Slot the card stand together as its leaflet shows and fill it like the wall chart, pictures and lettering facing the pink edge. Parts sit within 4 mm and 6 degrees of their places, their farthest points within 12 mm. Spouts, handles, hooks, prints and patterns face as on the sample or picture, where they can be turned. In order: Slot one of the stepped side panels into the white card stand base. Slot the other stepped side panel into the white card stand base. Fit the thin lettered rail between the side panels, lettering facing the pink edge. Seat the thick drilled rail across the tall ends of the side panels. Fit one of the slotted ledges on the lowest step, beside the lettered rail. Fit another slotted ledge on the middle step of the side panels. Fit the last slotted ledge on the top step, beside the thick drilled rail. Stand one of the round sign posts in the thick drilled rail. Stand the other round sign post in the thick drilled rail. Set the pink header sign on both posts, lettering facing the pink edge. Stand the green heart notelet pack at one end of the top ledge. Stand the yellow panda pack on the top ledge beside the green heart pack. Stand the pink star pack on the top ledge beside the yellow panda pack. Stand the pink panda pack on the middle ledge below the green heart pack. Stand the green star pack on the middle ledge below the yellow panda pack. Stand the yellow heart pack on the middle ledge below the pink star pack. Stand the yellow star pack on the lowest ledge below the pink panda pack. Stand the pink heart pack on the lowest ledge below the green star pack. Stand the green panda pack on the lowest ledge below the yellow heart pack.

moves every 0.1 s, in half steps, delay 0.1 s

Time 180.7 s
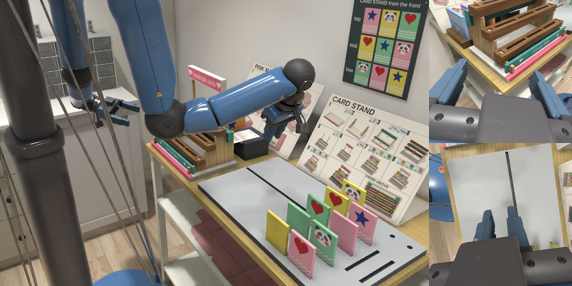C526 R541613480484588544585490551022e472581442 L420640591595525482477519405094e390580540

R570536419497500501500
R568536419
R566536418497500503500
R562540418497500508500
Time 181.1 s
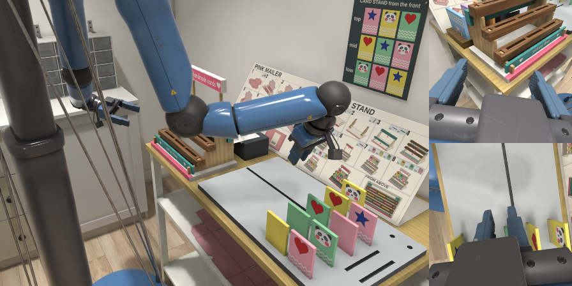C526 R556622462483588544585491551022e485578439 L420640591595525482477519405094e390580540

R557544421496500511500
R550544429496500511500
R538542442499500508500
R522538463499500504500
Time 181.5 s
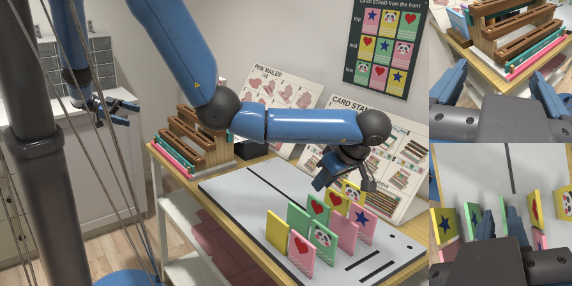C526 R567631445475587543586499552022e502572433 L420640591595525482477519405094e390580540

R511530481497500501500
R505514493
hold
R500500500
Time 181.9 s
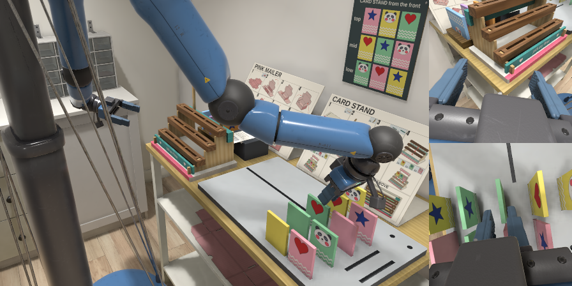C526 R570637441474587543586500552022e508568431 L420640591595525482477519405094e390580540

hold
R500502500
R499508502
R501516503
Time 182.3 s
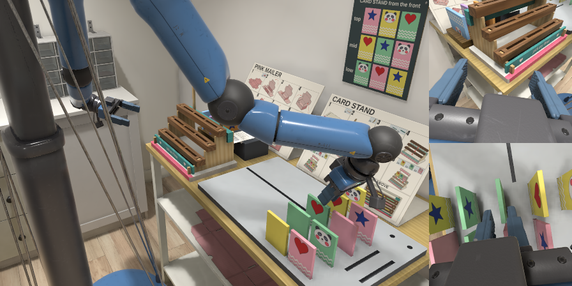C526 R570637441474587543586500552022e508568431 L420640591595525482477519405094e390580540

R502526501
R500532500
R500528500
R500520500
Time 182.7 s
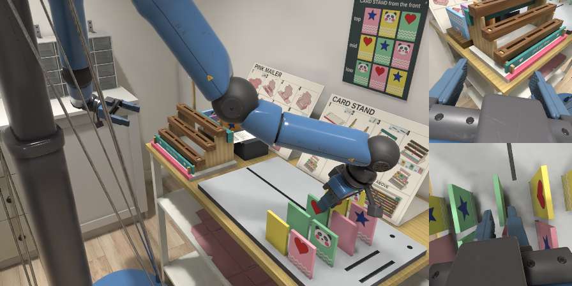C526 R570643442474587543586500552022e510566430 L420640591595525482477519405094e390580540

R500510500
hold
hold
R498500499500500500485
hold
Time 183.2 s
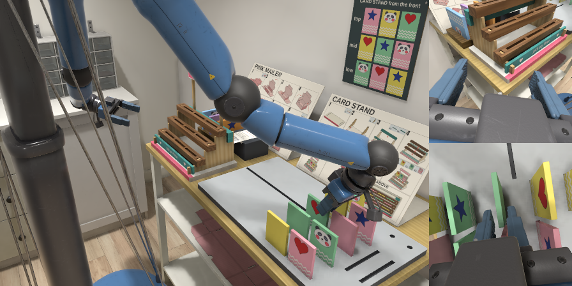C526 R570645442474587543586500552022e512566430 L420640591595525482477519405094e390580540

R500500500
hold
hold
R500498500
R500496500
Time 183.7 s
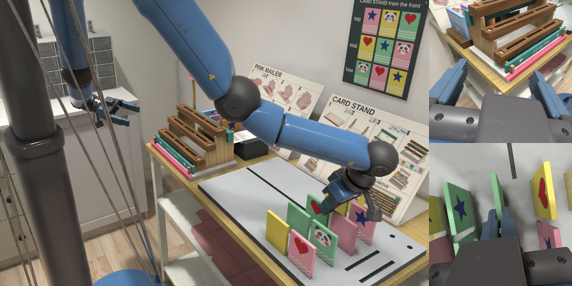C526 R570645442474587543586500552007e512566430 L420640591595525482477519405094e390580540

R500488500500500500497
R500476500
R499460504
R492448510
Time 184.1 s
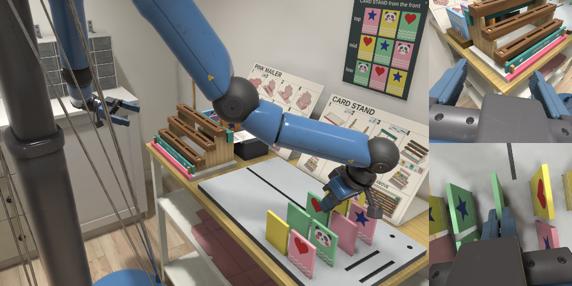C526 R570643442474587542586500552007e510567430 L420640591595525482477519405094e390580540

R476446532
R463446555501500498500
R450452571502500494500
R444458582503500492500
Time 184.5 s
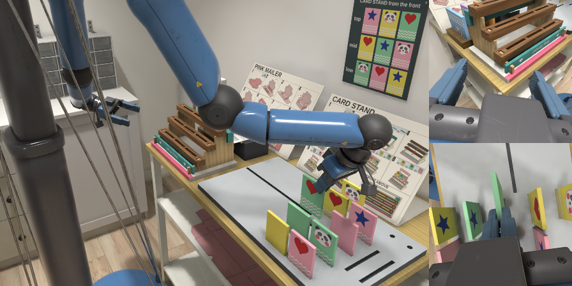C526 R567632447475587542586500552007e501572434 L420639591595525482477519405094e390580540

R443462586505500493500
R441464585504500495500
R440468587
R440470587504498500500
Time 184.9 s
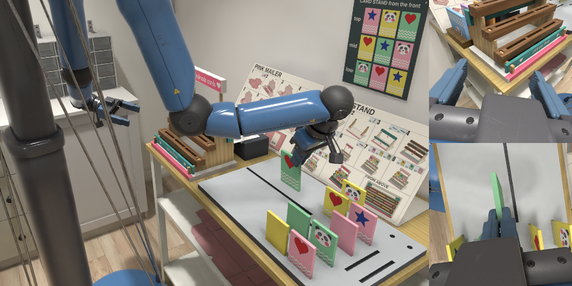C526 R553622467480588544586494551007e485578440 L420640591595525482477519405094e390580540

R440470587
R441470585503500503500
R441468585502500505500
R439470584500500506500
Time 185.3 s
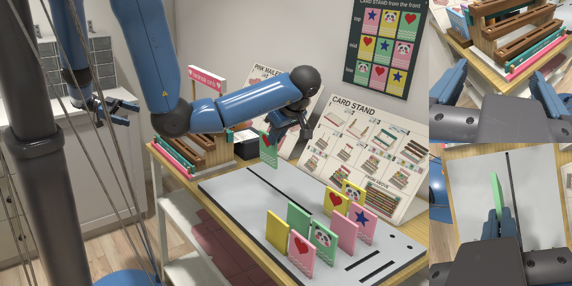C526 R539615486480587545585493552007e475580443 L420640591595525482477519405094e390580540

R439470586500500506500
R439470586498500506500
R441470585
R443470586
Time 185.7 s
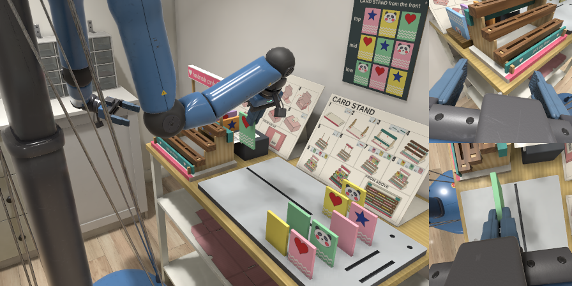C526 R525609505477587543585497552007e471581445 L420640591595525482477519405094e390580540

R440470587501498503500
R440474589
R440480589
R442486587
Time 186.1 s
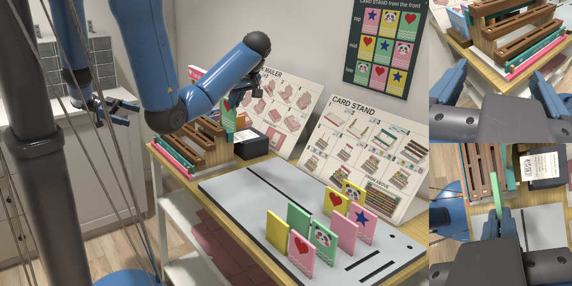C526 R514603521475587543585498553007e471581449 L420640591595525482477519405094e390580540

R448502577
R458516561
R475526540
R491528518
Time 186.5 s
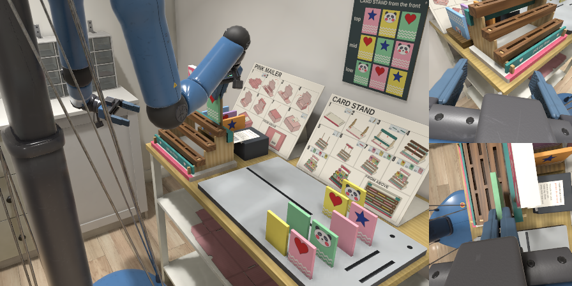C526 R500603540475587543585498553007e472580454 L420640591595525482477519405094e390580540

R498518506
R500506500501500498500
hold
hold
